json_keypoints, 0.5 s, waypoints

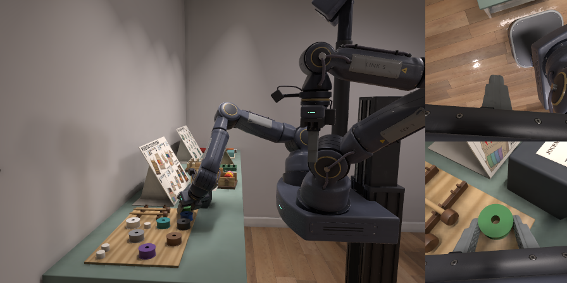R 539 -54 25, 43 -56 -71, -80 -60 0, 49. L 152 364 322, 0 0 -100, -34 -94 0, 0. Base. Camera 325 1040 444, 9 -99 -13, -100 -9 0
{"right": {"points": [487.8, 13.8, 109.5, 566.8, -32.9, 24.7, 511.4, -74.7, 24.5]}, "left": {"points": [152.5, 364.1, 442.1, 148.7, 354.5, 322.1, 155.6, 373.3, 322.1]}, "base": [0.0, 0.0, 0.000]}

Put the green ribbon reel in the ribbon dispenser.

{"right": {"points": [487.5, 13.8, 109.7, 562.6, -35.9, 25.1, 515.8, -71.3, 24.6]}, "left": {"points": [152.5, 364.2, 442.1, 148.7, 354.3, 322.1, 155.7, 373.5, 322.1]}, "base": [0.1, 0.0, 0.000]}
